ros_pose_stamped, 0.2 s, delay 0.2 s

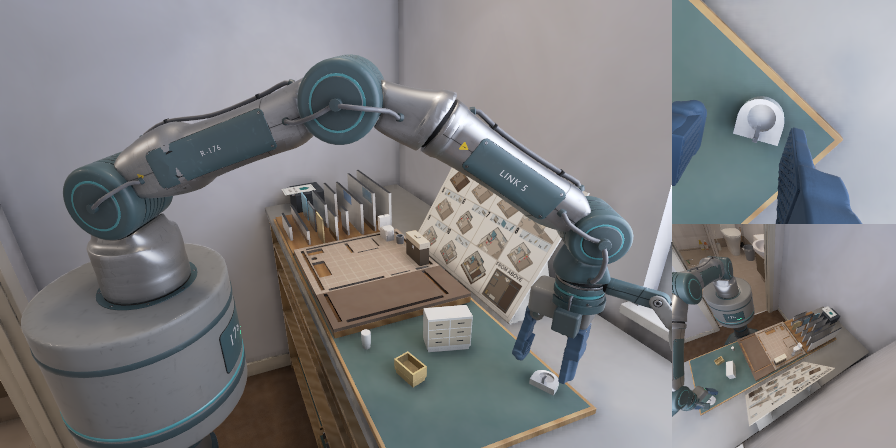R 716 -206 59, 0 0 -100, 64 -77 0, 55. Base. Camera 345 -672 562, 6 91 -41, 99 -9 -7
pose: {position: {x: 0.7157, y: -0.2057, z: 0.0587}, orientation: {x: -0.941, y: -0.339, z: 0.002, w: 0.001}}
gripper: {position: 0.0548}
base: {forward: 0.0000, left: 0.0000, turn_left: 0.000}

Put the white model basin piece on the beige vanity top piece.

pose: {position: {x: 0.7158, y: -0.2051, z: 0.0495}, orientation: {x: -0.942, y: -0.335, z: 0.002, w: 0.002}}
